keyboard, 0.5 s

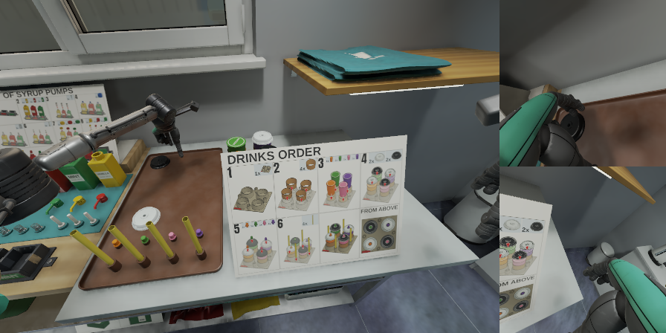R 370 250 183, 0 100 0, 68 0 74, 96, tips 15 -12 123, 21 106 124, 4 106 125, -13 107 122, -28 104 102. L -303 385 590, 1 100 0, 57 -1 -82, 91, tips 15 6 124, 24 -100 125, 7 -100 125, -10 -40 66, -22 -39 59. Base. Camera 485, -3 64 77, 100 4 0

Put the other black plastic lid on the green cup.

L> a94 f41 w21 q13
